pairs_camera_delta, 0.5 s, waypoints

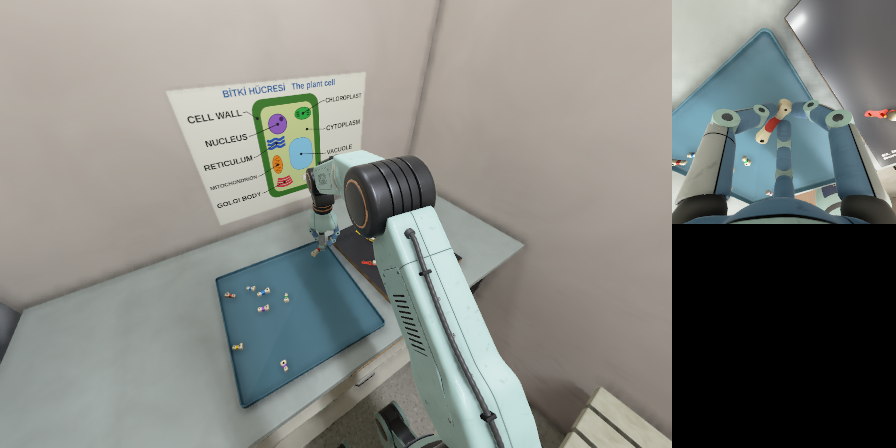R -41 70 814, 0 77 64, 82 37 -44, 16, tips 0 -17 146, 15 9 146, -11 6 144. Base. Camera 646, 0 -77 -64

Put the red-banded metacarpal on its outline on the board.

position x=+80 y=+7 z=-15 rotation rx=-0.2 ry=-31.8 rz=-27.6 grip=-15 thumb thumb_x=+0 thumb_y=+6 thumb_z=-2 index index_x=-5 index_y=-7 index_z=-3 middle middle_x=+2 middle_y=-3 middle_z=-1 | base forward=-1 left=+0 turn_left=+0.0
